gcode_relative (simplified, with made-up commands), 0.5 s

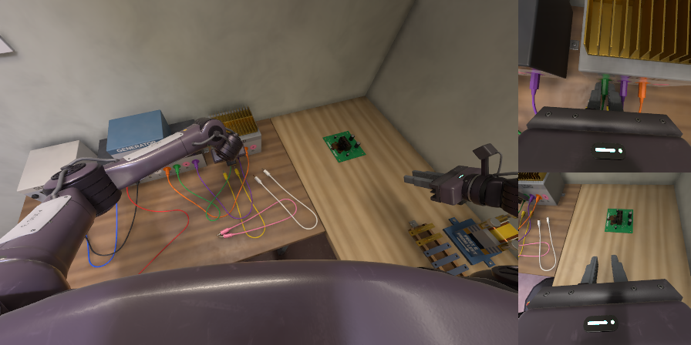R 386 -455 986, 65 31 -70, 43 -90 0, 24. L 597 89 839, 48 13 -87, 26 -97 0, 12. Base. Camera 124 -6 1475, 52 -3 -85, -6 -100 0

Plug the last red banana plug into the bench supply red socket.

T1 G91 G1 X-7.9 Y12.2 Z-6.2 A-0.3 B0.8 C3.7 S24.2
T2 G91 G1 X-7.3 Y-1.5 Z14.6 A0.0 B0.0 C0.0 S23.9
M100 (base) -0.6 -0.2 0.0
